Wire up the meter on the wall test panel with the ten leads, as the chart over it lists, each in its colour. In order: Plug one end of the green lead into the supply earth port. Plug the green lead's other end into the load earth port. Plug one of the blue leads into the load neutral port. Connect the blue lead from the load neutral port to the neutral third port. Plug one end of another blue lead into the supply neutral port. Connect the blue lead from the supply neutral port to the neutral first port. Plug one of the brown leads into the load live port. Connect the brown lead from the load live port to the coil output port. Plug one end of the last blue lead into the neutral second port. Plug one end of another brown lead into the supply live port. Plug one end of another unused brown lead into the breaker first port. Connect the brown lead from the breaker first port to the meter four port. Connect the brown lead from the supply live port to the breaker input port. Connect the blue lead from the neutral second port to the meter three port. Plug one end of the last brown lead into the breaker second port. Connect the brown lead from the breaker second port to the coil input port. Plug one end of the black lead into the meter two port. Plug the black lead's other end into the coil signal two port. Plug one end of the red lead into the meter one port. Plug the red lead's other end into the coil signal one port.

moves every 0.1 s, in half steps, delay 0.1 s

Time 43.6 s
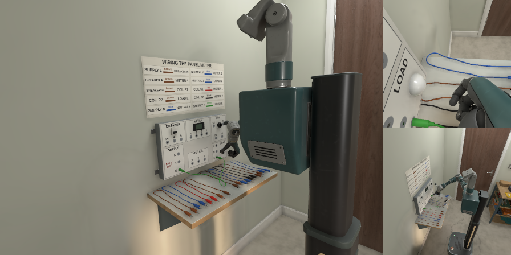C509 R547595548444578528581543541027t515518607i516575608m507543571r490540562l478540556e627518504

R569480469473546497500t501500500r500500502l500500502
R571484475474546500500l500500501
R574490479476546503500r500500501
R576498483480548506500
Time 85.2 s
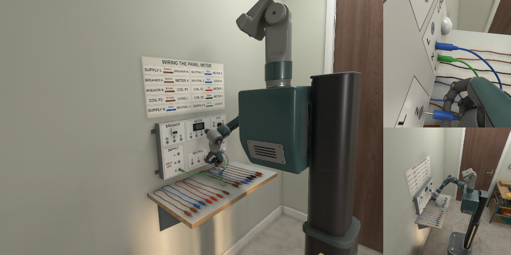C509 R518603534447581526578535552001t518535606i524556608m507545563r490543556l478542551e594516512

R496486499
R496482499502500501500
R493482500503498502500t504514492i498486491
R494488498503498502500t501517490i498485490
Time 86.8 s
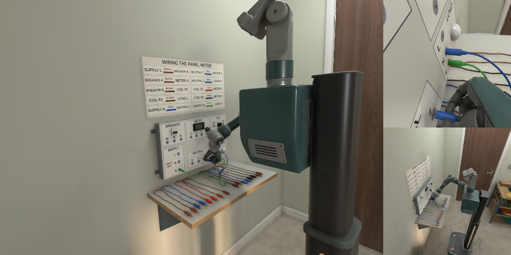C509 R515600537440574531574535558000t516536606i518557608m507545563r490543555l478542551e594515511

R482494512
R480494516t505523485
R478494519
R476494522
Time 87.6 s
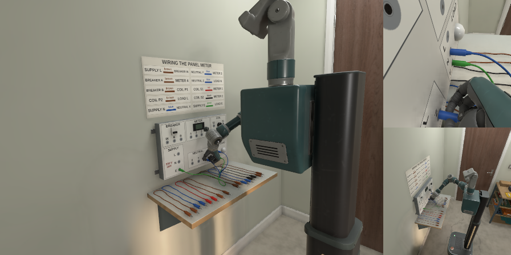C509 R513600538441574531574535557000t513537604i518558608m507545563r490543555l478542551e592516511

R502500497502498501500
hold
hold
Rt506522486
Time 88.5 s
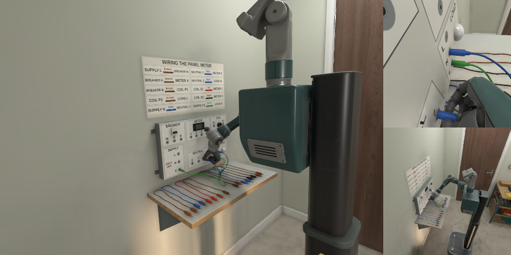C509 R514599538440573531573535558002t516534605i519559607m507544568r490541560l478540555e594516512

Rt500497501i499503501r500501505
R499504497m499501505r500501504l500500501
Ri500499500m500501506r499501503l500500501
R502506497
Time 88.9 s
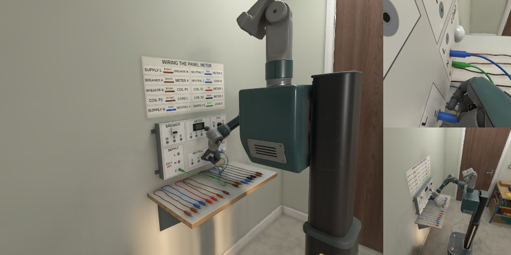C509 R514599538440573531573535559012t517528607i517566608m506543572r490540567l479539559e594515512

R503506495t500497500i500502500m500501506
R507500493t499492501i499508500
R512490489498502499500t499490500i499510500
R515482481497504498500
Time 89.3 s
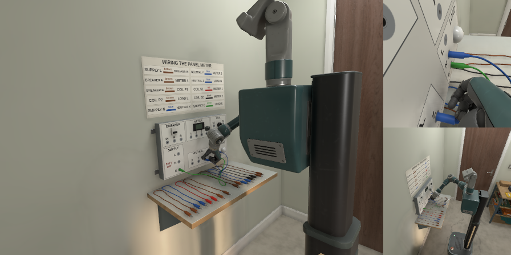C509 R515598538440574531573535558020t517523607i517571608m506544578r490540568l478539559e595515512

R519476472495506497500m500500498r500500499
R521478454488512492500m500500496e501484498
R518480436482518491500r501500498e491482499
R508484415479524488500e471488500
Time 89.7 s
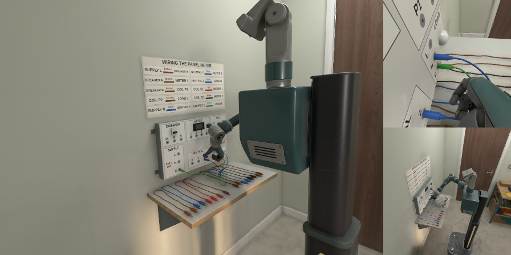C509 R519594531445578530579536550028t516517607i516576608m506544575r490541567l478539559e597512511

R500486402476526489500e461494501
R487494389475526491500e445500500
R478498385474526492500
R465502381477526495500
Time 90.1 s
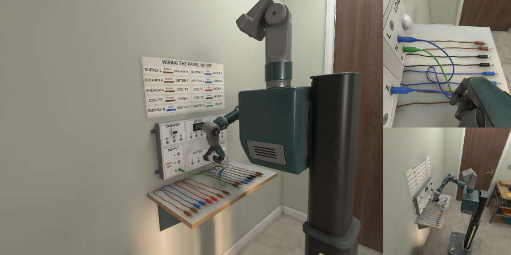C509 R519592509456586526589537528028t516517607i516576608m506544575r490541566l479539559e589510511

R457504383479526496500
R450510383481526497500
R447514384483526496500
R446518385486524496500e406530469
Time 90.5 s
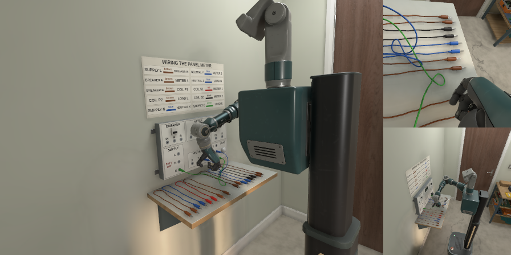C509 R510594485463590521593537504028t516517607i516576608m506544575r491541566l479539559e572515509

R446522390487524494500e404530461
R447528395488526490500e408540454
R449532402487526487500
R455534415485526483500
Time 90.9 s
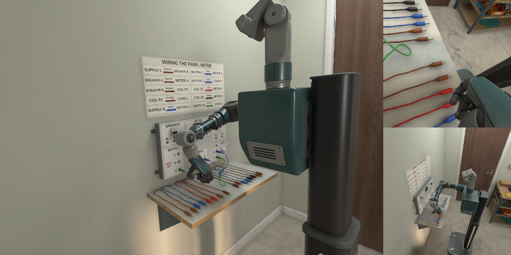C509 R498599462473594520594530483028t516517607i516576608m506544575r491541566l479539559e551522501

R464538431484524480500
R474536449484522477500
R481532464484520477500
R487526480484516480500
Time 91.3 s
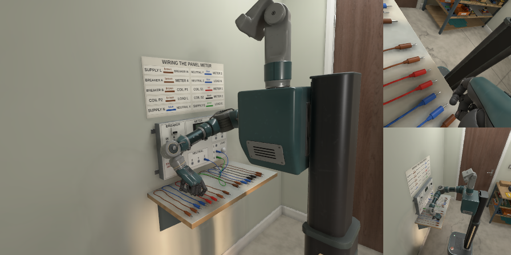C509 R492607448491599512592512464028t516517607i516576608m506544575r490541566l479539559e537533490

R493520488487512484500
R499512494491506492500
R499504497497502498500
hold
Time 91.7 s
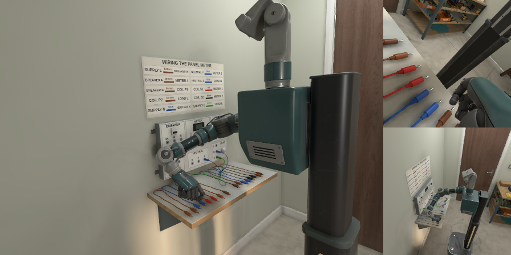C509 R491611446502600504590500456028t516517607i516576608m506544575r491541566l479539559e534539485

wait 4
R502500501
hold
hold
hold
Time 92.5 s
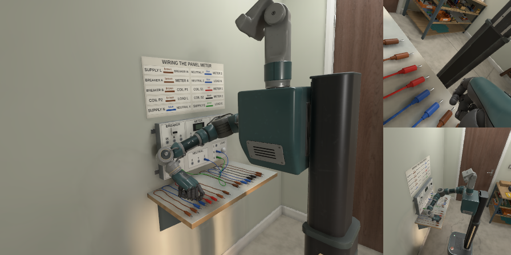C509 R491611446502600504590500456028t516517607i516576608m506544575r491541566l479539559e534539485

R510508499500498500500
R518516502500496500500
R523522505500496500500
R524522504502496501500
R519522503502496501500
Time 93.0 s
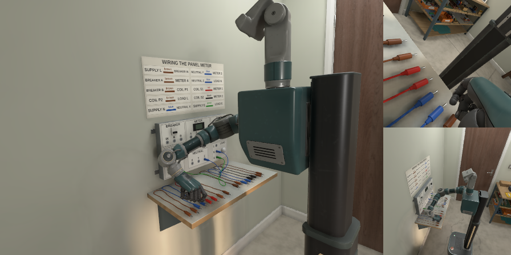C509 R494614447502600504591500458028t516517607i516576608m506544575r491541566l479539559e536540486

R513520502
R506518499
R501516498
R498512499501506498500
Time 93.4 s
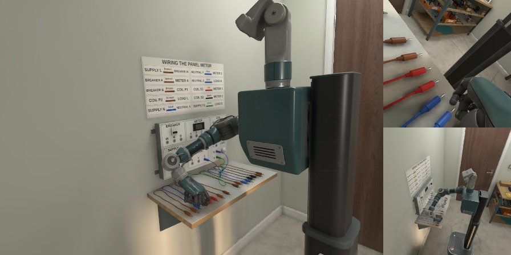C509 R497619448501600505592501460028t516517607i516576608m506544575r491541566l479539559e538542487

R497508501501514498500
R494504501500522500500
R491500503500526500500
R485500509500518500500
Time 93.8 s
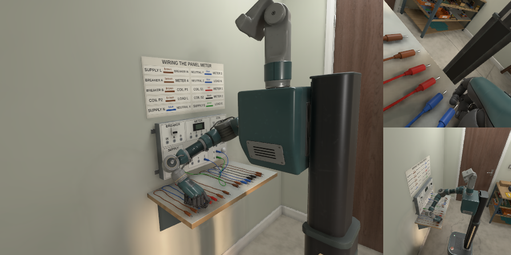C509 R496621448502600505587500451028t516517607i516576608m506544575r491541566l479539559e539544487

R481500514500508500500
R481500514
R484498513500498500500t500503500i500497500
R490486508500488500500t501509500i501491500
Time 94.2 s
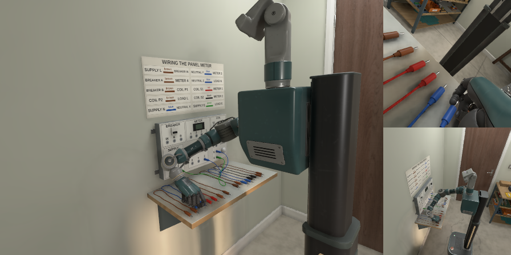C509 R492621451503600504583500444028t516517607i516576608m506544575r491541566l479539559e538544486

R498474499502478501500t500506499i500497499
R504470493503482502500t501510497i502491496m500500497r500500498l500501498
R504474493504496501500t502516493i503485492r500500497l501500497
R505480492509518501500t503521491i504480490m500500497l501501497
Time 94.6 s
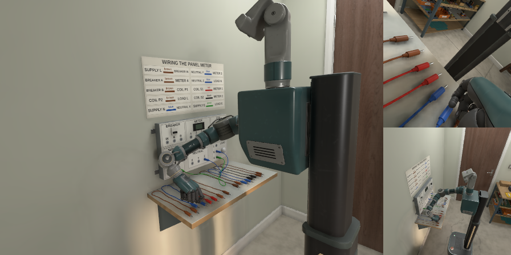C509 R491617452502600505589501454016t517526606i517570607m506544574r491541566l478539559e536541486

R508486488513536499500t500495503i499502504m500500502r500500502l500500502
R510490488513546499500t499489505i498506506r499500502
R510492488513550499500t499489505i498510507m500500502l500500502
R510492488512550496500i499504502m500500501l500500501
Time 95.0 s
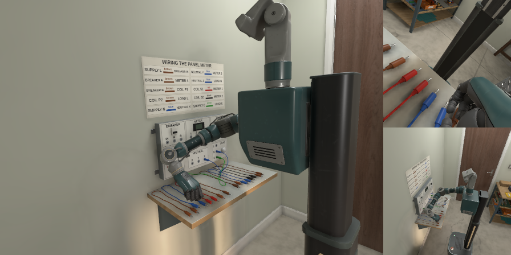C509 R493613450504599513576506435006t518532605i518561606m506544573r490540566l479539559e539539489

R510492488511550495500t500499501
R509492489509550494500
R510494492509548494500
R509496494508548491500
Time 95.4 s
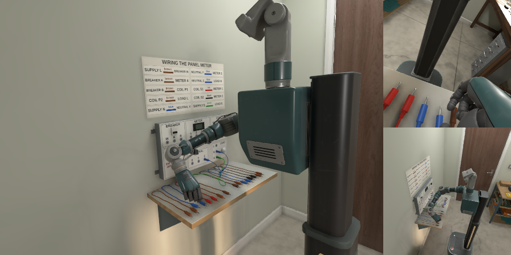C509 R496612448512598518547511412011t518528606i518565608m506544574r490540566l478539560e544539493

R509498494505550489500
R506498494502550489500
R504500498500550488500
R499502504499548487500
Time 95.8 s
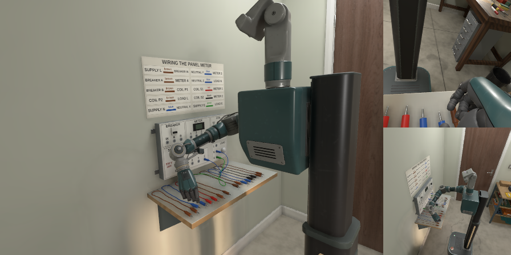C509 R498611447526595516513513402012t518528607i518565608m506544574r490540566l478539560e549539496

R494502513496548488500
R487502520492548487500
R482504527489548488500
R480506530486546488500
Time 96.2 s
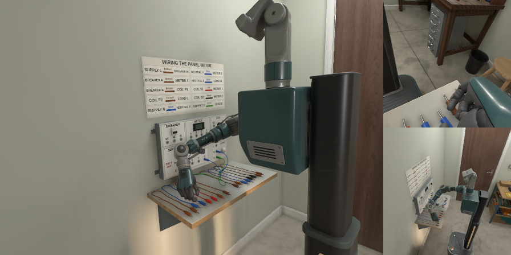C509 R497612449538593501477510403012t518528607i518565608m506544574r490540566l478539560e554540499

R481506528486544488500
R486504522483538489500
R494504513483532493500
R498502506489518498500
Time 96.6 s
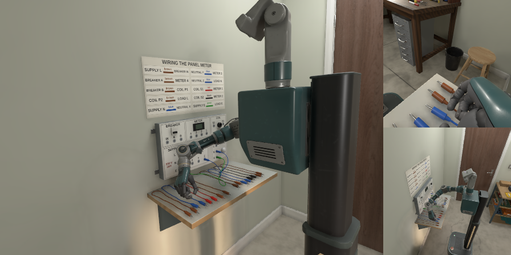C509 R494613455542588477448503415012t518528607i518565608m506544574r490540566l478539560e559545500

R500502500497506498500
hold
hold
hold
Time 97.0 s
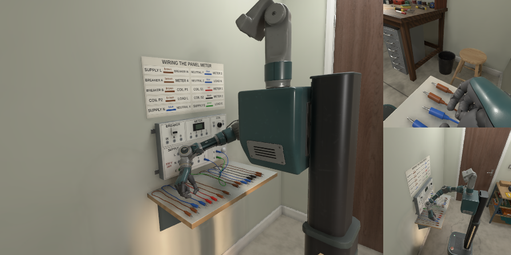C509 R493613455542586469440500420012t518528607i518565608m506544574r490540566l478539560e562546500

hold
hold
R501498496
hold
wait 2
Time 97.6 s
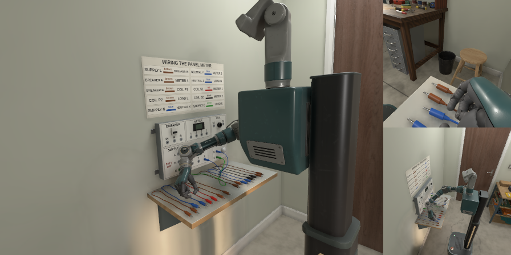C509 R493613455542586470441500420012t518528607i518565608m506544574r490540566l478539560e562546500

R501506491500504500500
R502514482500506500500
R504518476500508500500
R504520476500510500500
R503522481500508500500
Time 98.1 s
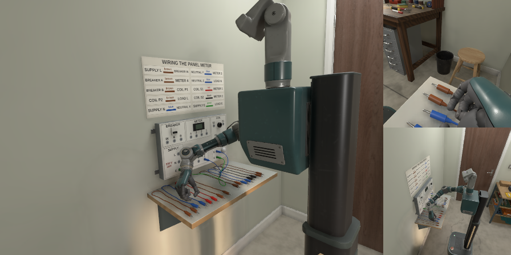C509 R494615452540586468438500422012t518528607i518565608m506544574r490540566l478539560e563548500

R502520487502506501500
R501520491
R501518496
R499516497
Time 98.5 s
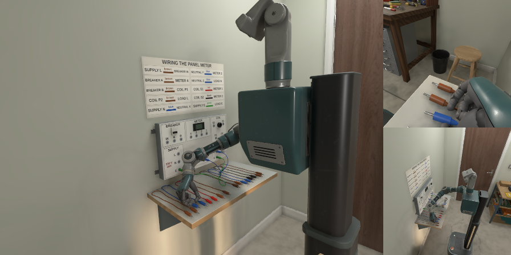C509 R494620449539586466434500425012t518528607i518565608m506544574r490540566l478539560e564550500

R499512497t500503500i500497500
R502510497t500505500i501495500
hold
R502508497i500495500
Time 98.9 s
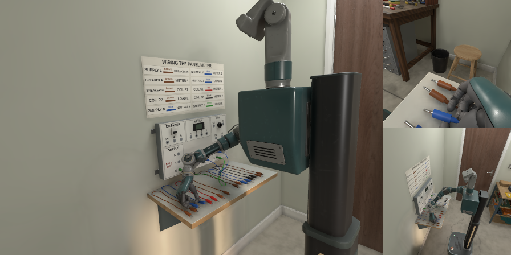C509 R494622449538586466434500425008t518530606i518563608m506544574r490540566l478539560e563551499

Rt499503500i500495500
Ri500495500
Rt499503500i501495500
Rt500503498i501496498m500500499l501500499
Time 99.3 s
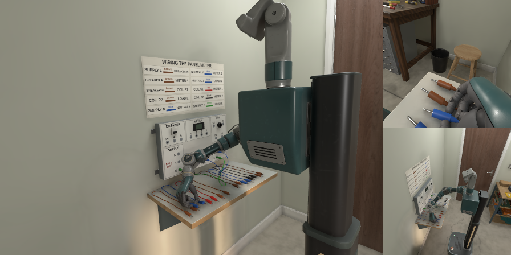C509 R493622449538586467434500425003t518533607i518558608m506544574r490540566l478539560e563551499

Rt500508496i501492496m500500497r500500497l501500497
Rt501511494i502489493
Ri502489494m500500497r500500497l501500497
R504504498t501513493i503487493m500500497r500500497
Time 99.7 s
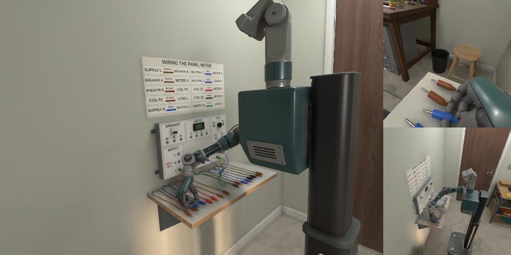C509 R493622449538586467434500425001t518534606i519556607m506544572r490540563l479539557e563551499

R506496499t502520488i504481487m500500497l500500498
R504484498t503523485i505479484m500500497r500500497l500500498
R503474495502496497500i505478484m500500497l500500498
R502466494506492499500t503524485m500500497r500501497l500501498
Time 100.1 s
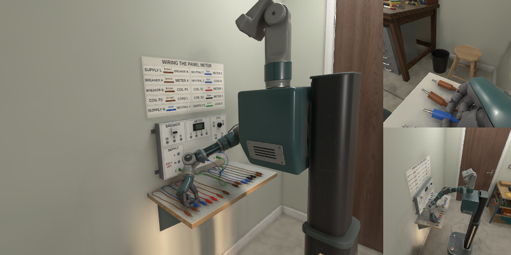C509 R494621449538586466434500425000t518535606i519556608m506544568r490540560l479540555e564551499

R500464493513484499500m500500497l500501498
R500464493517474499500
R502464489522464500500i505478483m500501498r500501498l500501498
R504462491523456501500
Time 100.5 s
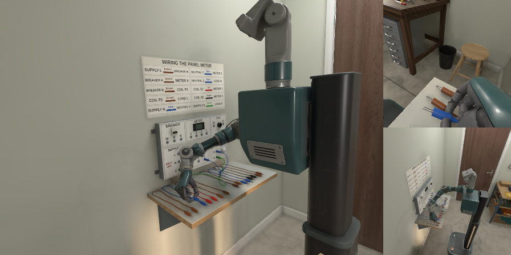C509 R494614449542588479444507418000t518535606i519556608m506544564r490541558l478541552e560544500

R506462494522450503500
R509464497521448504500m500500499r500502499
R509464501517448507500
R508466505513448506500
